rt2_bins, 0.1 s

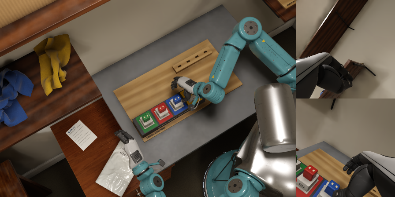R 494 -9 1010, 20 18 -96, 91 -40 12, 56, tips 15 12 124, 21 82 125, 4 83 126. L 565 302 1143, 89 -25 -37, -32 23 -92, 0, tips 14 -41 123, 22 -50 125, 4 -50 125. Base. Camera 214 528 2421, 25 -29 -92, -83 -56 -4

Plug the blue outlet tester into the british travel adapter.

0 125 114 138 128 128 134 96 128 128 128 128 128 128 128 128 128 128 128 128 128 128 128 255 128 128 128 128 128 128 128 128 128 128 128 128
